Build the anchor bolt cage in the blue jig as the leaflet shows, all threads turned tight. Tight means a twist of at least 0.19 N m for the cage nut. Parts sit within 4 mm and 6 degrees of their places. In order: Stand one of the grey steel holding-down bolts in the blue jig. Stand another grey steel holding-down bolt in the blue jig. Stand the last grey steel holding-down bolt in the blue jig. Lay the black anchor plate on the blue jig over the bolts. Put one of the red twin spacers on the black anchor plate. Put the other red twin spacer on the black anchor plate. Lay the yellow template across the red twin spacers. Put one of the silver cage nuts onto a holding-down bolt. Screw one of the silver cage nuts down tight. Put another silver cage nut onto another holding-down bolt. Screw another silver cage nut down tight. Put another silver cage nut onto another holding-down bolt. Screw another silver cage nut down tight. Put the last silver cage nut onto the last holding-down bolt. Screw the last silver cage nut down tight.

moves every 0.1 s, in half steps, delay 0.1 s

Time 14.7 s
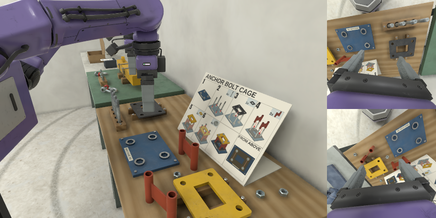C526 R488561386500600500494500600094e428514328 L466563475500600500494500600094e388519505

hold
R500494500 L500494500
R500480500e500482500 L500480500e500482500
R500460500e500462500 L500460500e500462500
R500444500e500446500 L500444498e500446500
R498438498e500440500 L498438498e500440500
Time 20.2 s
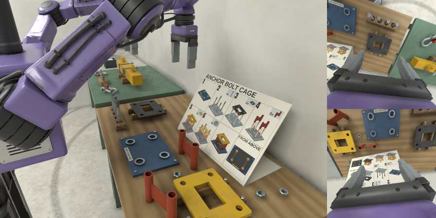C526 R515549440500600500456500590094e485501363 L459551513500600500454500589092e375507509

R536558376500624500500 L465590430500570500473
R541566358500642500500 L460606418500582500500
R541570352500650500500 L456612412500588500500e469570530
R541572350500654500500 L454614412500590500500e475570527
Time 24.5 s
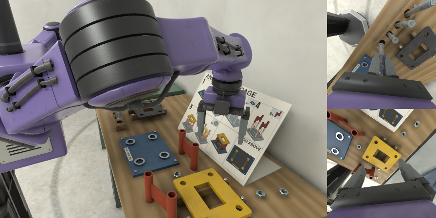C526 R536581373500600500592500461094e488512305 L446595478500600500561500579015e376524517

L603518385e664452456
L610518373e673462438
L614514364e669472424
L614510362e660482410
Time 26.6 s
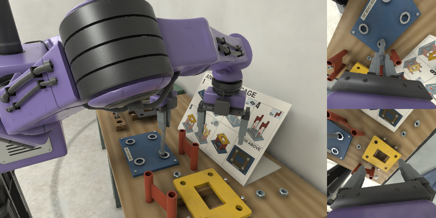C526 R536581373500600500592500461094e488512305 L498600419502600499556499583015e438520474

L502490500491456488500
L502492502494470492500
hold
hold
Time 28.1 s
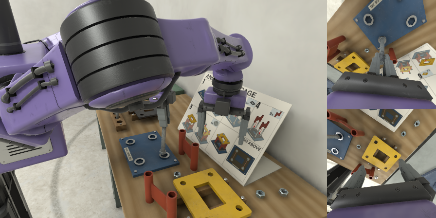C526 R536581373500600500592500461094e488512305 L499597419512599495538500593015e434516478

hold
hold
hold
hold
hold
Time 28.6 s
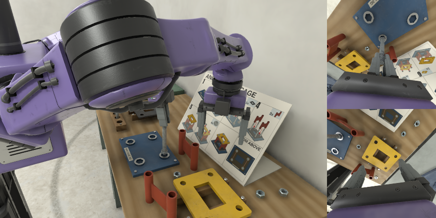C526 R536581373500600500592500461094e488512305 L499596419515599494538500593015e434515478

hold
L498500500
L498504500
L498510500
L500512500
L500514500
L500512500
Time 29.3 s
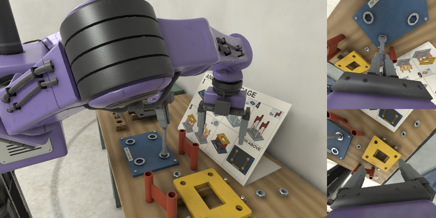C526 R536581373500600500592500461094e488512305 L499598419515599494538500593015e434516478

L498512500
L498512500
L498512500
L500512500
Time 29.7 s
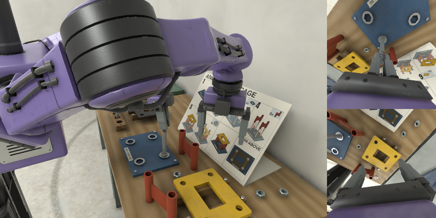C526 R536581373500600500592500461094e488512305 L499600419515599494538500593015e435517478

L500510500
hold
L500498500
hold
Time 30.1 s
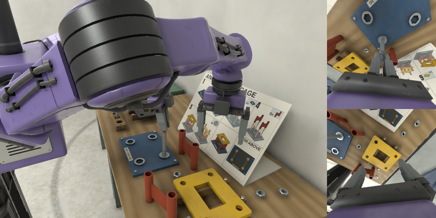C526 R536581373500600500592500461094e488512305 L499601419516599494538500593015e435517478

hold
hold
hold
hold
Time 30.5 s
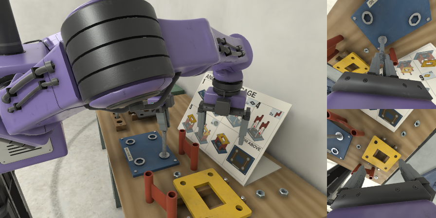C526 R536581373500600500592500461094e488512305 L499601419515599494538500593015e435517478

L500500500500500498519
hold
hold
hold
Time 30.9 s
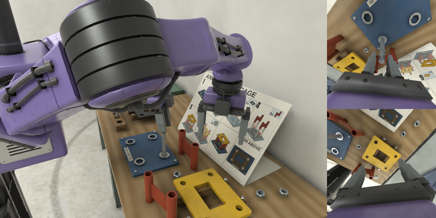C526 R536581373500600500592500461094e488512305 L499601419516599494538500593034e435517478

hold
hold
hold
hold
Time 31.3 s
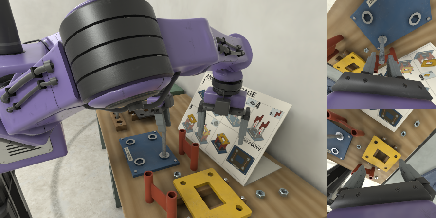C526 R536581373500600500592500461094e488512305 L499601419516599494538500593034e435517478

hold
hold
hold
hold
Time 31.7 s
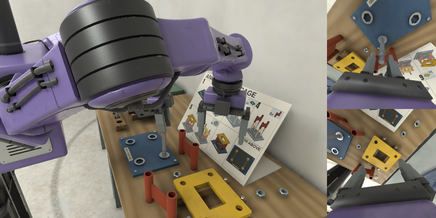C526 R536581373500600500592500461094e488512305 L499601419516599494538500593034e435517478

hold
hold
hold
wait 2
L498472502500500502500
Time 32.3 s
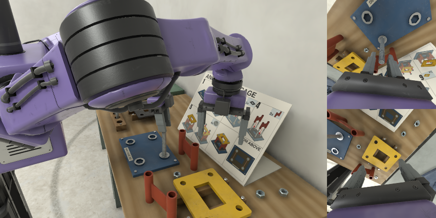C526 R536581373500600500592500461094e488512305 L499601419516599494538500593034e435517478

L496442502
L491416512500502504500
L477412525502504504500e465464524
L455434554504514506500e452474550
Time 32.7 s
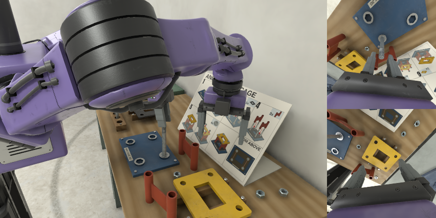C526 R536581373500600500592500461094e488512305 L499594420515599494538500593034e433513478

L432464583506524506500e436486577
L413490610506532506500e421498598
L402506625508538506500e407508607
L396512629508540506500e395518609
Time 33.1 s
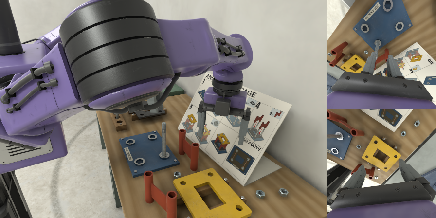C526 R536581372500600500592500461094e488512305 L488586432512599495549499587034e420510492

L392514631508540506500e387528602
L392514629506540508500e376536596
L392514631506542508500e368544586
L392516631506542508500e361552575
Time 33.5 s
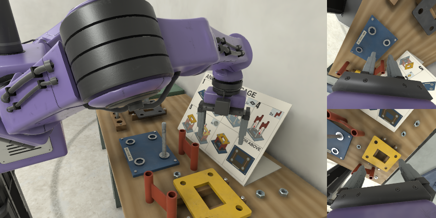C526 R536581373500600500592500461094e488512305 L474588450509600496564497576034e406513505

L392516631506542508500e357560563
L390516631506540508500e350568549
L392514629506540508500e352576535
L396514625506540508500
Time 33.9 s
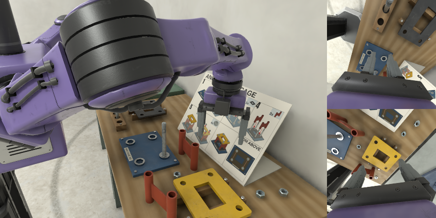C526 R536581373500600500592500461094e488512305 L457590471505600498580497560034e384522516

L403514615504538508500
L422512592504530508500
L443510567502522506500
L468506540
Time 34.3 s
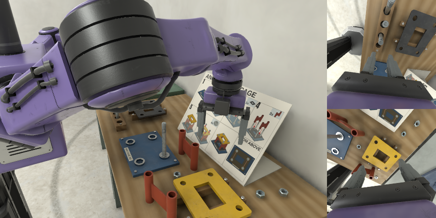C526 R536581373500600500592500461094e488512305 L442592489502600499590499543034e362535518

hold
L494502506502502502500
hold
hold
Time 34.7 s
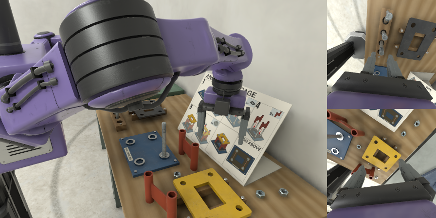C526 R536581373500600500592500461094e488512305 L438592494500600499593500538034e357538517

hold
hold
L500522502
L500544502
L498566502
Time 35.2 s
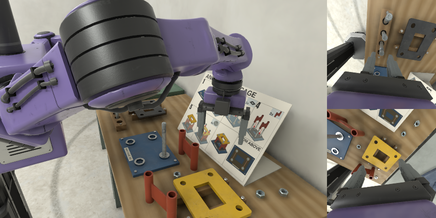C526 R536581373500600500592500461094e488512305 L438594494500600500593500538034e357539517

L498572502
L498570500
L500560500
L500542500
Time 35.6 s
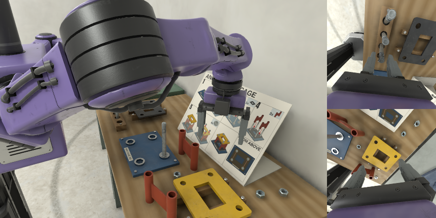C526 R536581373500600500592500461094e488512305 L438603494500600500593500538034e358540518

hold
hold
hold
hold
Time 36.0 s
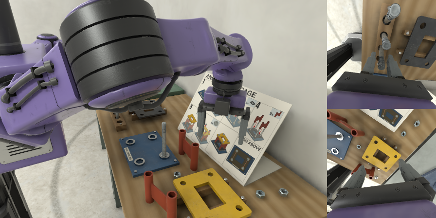C526 R536581373500600500592500461094e488512305 L438609494500600500593500538034e358541518

L500500500500500500466
hold
hold
hold
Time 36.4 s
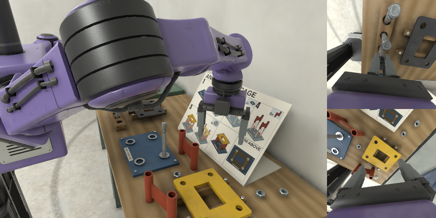C526 R536581373500600500592500461094e488512305 L438609494500600500593500538015e359541518

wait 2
L500472500
L500442498
L504412492
L509404478
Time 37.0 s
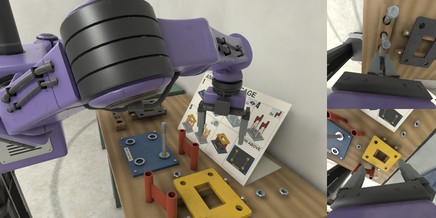C526 R536581373500600500592500461094e488512305 L438604494500600500593500538015e358540518

L522426449
L536460418e570448505
L549494386
L558514365
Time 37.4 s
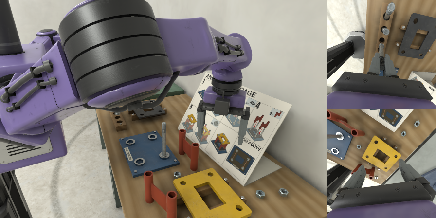C526 R536581373500600500592500461094e488512305 L441594488500600500593500538015e362534518

L563520353
L565520347e663440466
L565516345e666450450
L567512345e663460434
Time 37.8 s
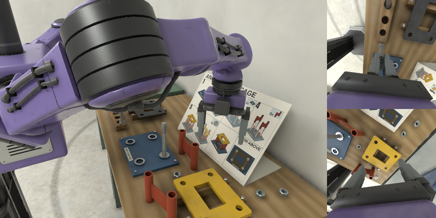C526 R536581373500600500592500461094e488512305 L452596464500600501593500538015e391522514

L567508343e656466420
L567506343e648474407
L565506343e639482393
L565506343e627490386
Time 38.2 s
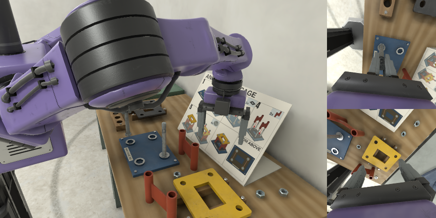C526 R536581373500600500592500461094e488512305 L462598440499600501593500538015e416517500

L563506349e611498385
L559506361e593504387
L545510390e570510409
L530514424
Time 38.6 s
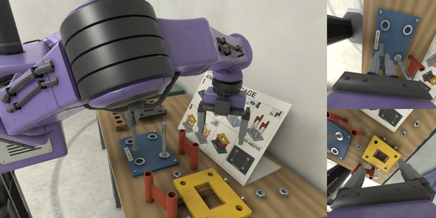C526 R536581373500600500592500461094e488512305 L472599418499600501593500538015e432517483

L518512459
L509508482
hold
hold
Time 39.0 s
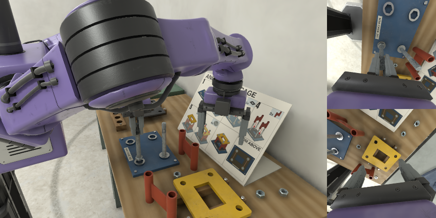C526 R536581373500600500592500461094e488512305 L475601410500600500593500538015e435518478

hold
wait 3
L498500500
L498504500
L498508502
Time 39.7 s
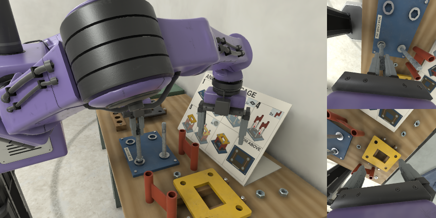C526 R536581373500600500592500461094e488512305 L475601410500600500593500538015e435518478

L498512502
L498512502
L500512500
L500512500
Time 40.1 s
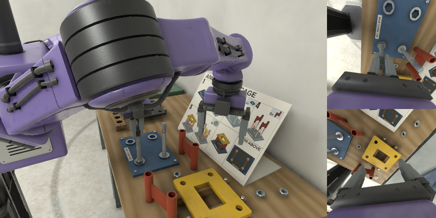C526 R536581373500600500592500461094e488512305 L475603410500600500593500538015e436519478

L500512500
L500512500
L500512500
L500510500
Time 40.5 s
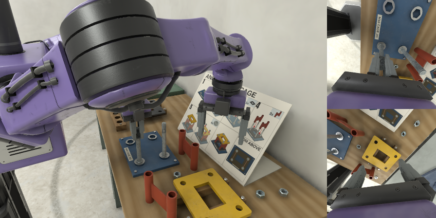C526 R536581373500600500592500461094e488512305 L475605410500600500593500538015e436520478

hold
L500498500
hold
hold
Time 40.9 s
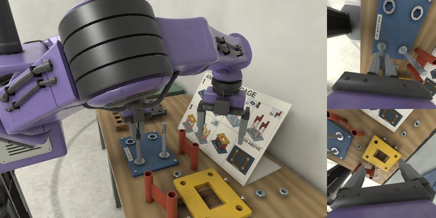C526 R536581373500600500592500461094e488512305 L475606410500600500593500538015e436520478

hold
hold
hold
L498500500500500500519
hold
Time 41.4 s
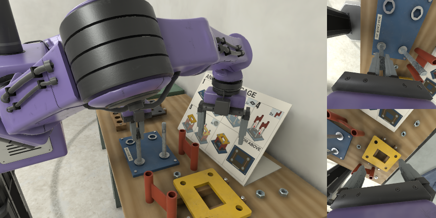C526 R536581373500600500592500461094e488512305 L475606410500600500593500538016e436520478

hold
hold
L500500500
hold
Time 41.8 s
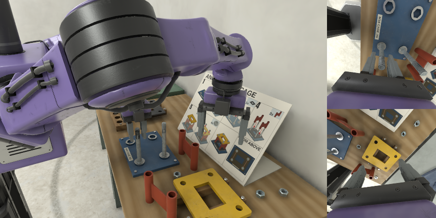C526 R536581373500600500592500461094e488512305 L475606410500600500593500538034e436520478

hold
hold
hold
hold
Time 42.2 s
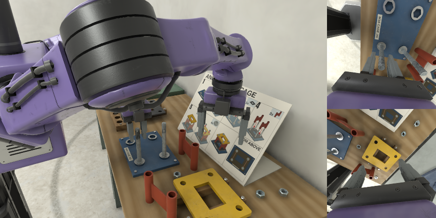C526 R536581373500600500592500461094e488512305 L475606410500600500593500538034e436520478

L500496500
L500472500
L500442502
L498408504e473456511
L493390514e463450518
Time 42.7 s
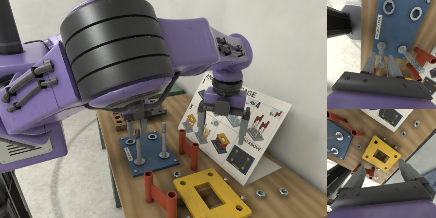C526 R536581373500600500592500461094e488512305 L475601410500600500593500538034e434516478

L480406541e452458540
L467436572e439470565
L453470606e422490592
L444492633e407504607
